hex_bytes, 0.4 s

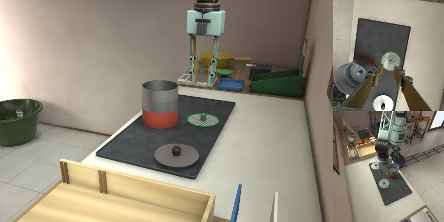R 134 317 1067, -1 100 0, 94 1 -35, 44. Base. Camera 487, 0 39 92, 100 -1 0

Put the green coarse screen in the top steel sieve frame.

837871B87800800800BFB800800800
